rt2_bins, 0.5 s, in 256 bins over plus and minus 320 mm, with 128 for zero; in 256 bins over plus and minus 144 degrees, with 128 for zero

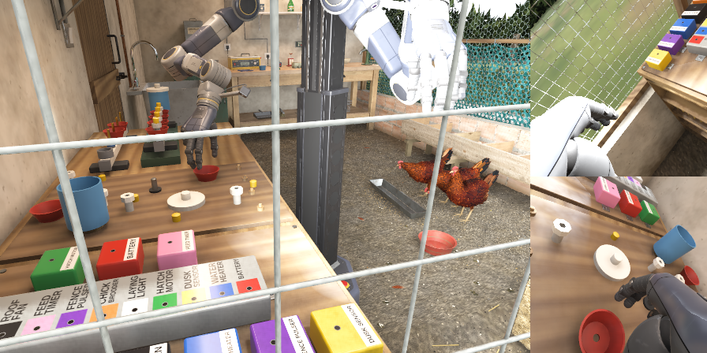R 461 55 919, 0 0 -100, 91 42 0, 81, tips 15 -2 124, 24 95 126, 6 95 125, -10 40 66, -21 39 59. L 322 552 1109, 0 0 -100, -77 -64 0, 96, tips 15 12 123, 21 -106 124, 4 -106 125, -13 -107 122, -28 -104 102. Base. Camera 953 811 1221, -64 -67 -38, -72 69 -2

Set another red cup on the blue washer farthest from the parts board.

0 128 127 126 128 128 128 40 128 128 128 128 128 128 128 128 128 128 128 128 128 128 128 128 128 128 128 128 128 0 128 128 128 128 128 128 128 128 128 128 128 128 128 128 128 128 128 128
